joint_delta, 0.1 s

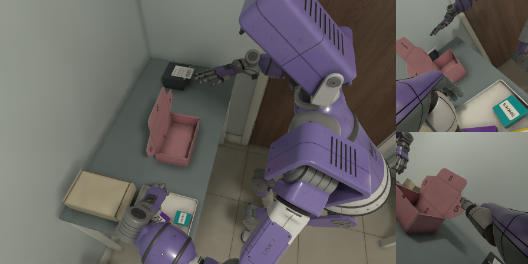R joints 5 43 18 112 103 -42 -63, 440 -287 837, 45 35 -82, 64 52 57, 28, tips 55 104 74, 26 141 101, 4 153 102, -18 145 97. L joints 51 57 -21 93 98 -82 -73, 446 291 821, 2 -5 -100, -7 100 -5, 82, tips 15 3 125, 21 -95 126, 4 -94 125, -12 -95 122. Torso joints 391. Base. Camera 236 501 1670, 18 -53 -83, -95 -32 -1

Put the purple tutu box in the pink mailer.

R500500500500501500499501t501500501i500503496m500500500r500500500 L570466457415485419393496t500497499i500501499m500502500r500503500 B500500500
